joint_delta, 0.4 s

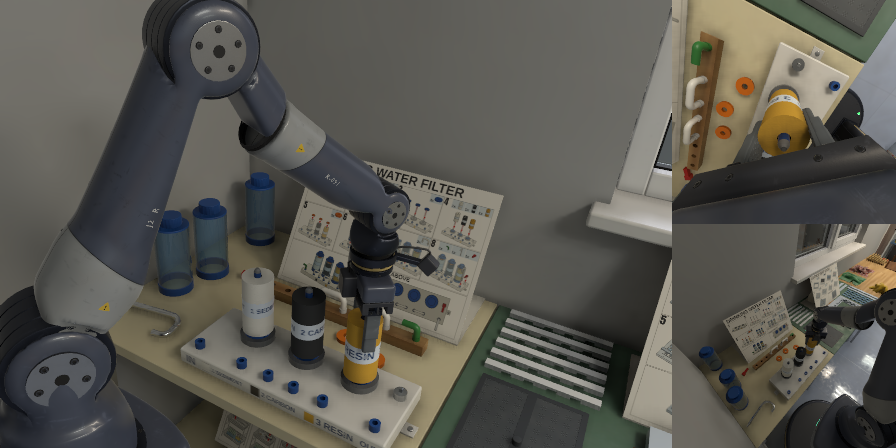R joints 28 35 93 0 53 21, 441 -201 132, -1 1 -100, -76 -65 0, 54. Torso joints 465. Base. Camera -217 -490 686, 79 42 -45, 50 -87 6

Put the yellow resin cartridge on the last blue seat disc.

R502500500506500494520 B500500500
